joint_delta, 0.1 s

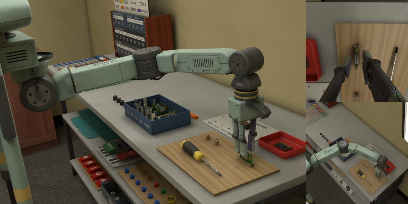R joints 9 95 85 69 87 97 14, 677 -434 62, 0 0 -100, -100 5 0, 24. Torso joints 610. Base. Camera -8 -1182 576, 44 83 -34, 86 -50 -8

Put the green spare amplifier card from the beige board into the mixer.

R497490507508506490497500
